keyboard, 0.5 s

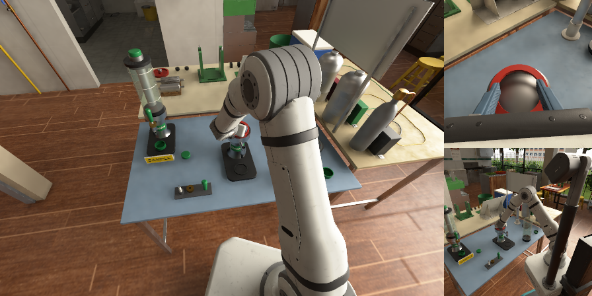R 75 587 625, 34 63 70, 90 -1 -43, 60. Base. Camera 1544, 0 76 65, 100 0 0

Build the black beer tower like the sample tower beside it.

> f10 k4 j2 z9
